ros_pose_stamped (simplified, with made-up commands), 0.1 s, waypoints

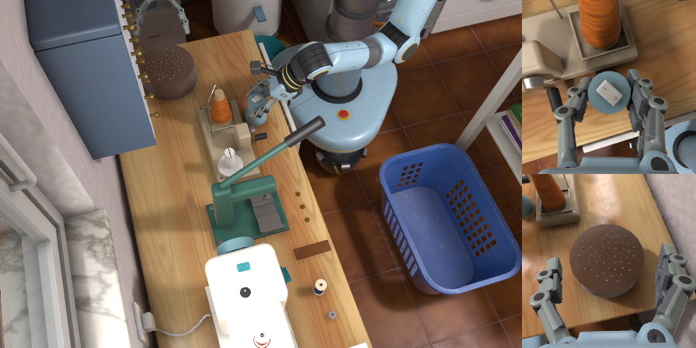R 609 -107 129, 42 69 -59, 87 -50 4, 104. L 517 173 61, 46 -36 -82, -62 -79 0, 42. Camera 972 783 1161, -29 -36 -89, -81 59 2
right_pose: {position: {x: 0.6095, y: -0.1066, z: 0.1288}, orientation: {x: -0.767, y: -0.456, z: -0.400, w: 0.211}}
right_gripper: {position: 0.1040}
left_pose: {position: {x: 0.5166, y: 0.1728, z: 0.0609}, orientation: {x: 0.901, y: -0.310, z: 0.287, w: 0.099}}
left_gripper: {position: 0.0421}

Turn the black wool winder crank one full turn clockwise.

right_pose: {position: {x: 0.6092, y: -0.1065, z: 0.1279}, orientation: {x: -0.767, y: -0.456, z: -0.400, w: 0.210}}
left_pose: {position: {x: 0.5163, y: 0.1730, z: 0.0605}, orientation: {x: 0.898, y: -0.317, z: 0.290, w: 0.096}}
left_gripper: {position: 0.0365}
